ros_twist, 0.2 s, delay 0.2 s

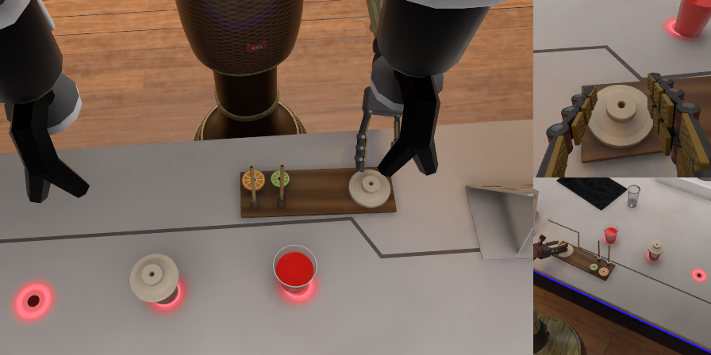R 665 171 1014, 77 -34 -55, -35 -93 9, 58. Camera 1152 -217 2049, -45 11 -89, 27 96 -2

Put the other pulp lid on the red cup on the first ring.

twist: {linear: {x: 0.028, y: -0.010, z: -0.070}, angular: {x: 0.00, y: 0.06, z: 0.00}}
gripper: {position: 0.058}
